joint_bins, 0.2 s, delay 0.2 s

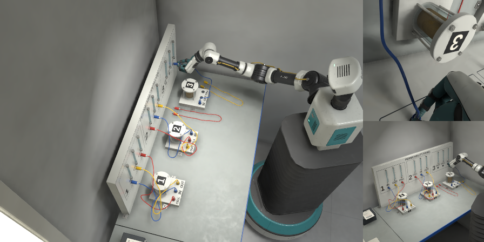R joints 41 44 66 50 -60 -133, 623 -615 188, 77 -56 -31, 27 72 -64, 0, tips 17 32 125, 17 50 124, 6 44 66, -10 41 59, -21 40 54. Torso joints 312. Base. Camera 784 758 1762, -6 -53 -85, -99 14 -1

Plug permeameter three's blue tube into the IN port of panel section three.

127 128 129 128 128 129 1 128 128 128 128 128 128 128 128 128 128 128 128 128 128 128 128 128 128 128
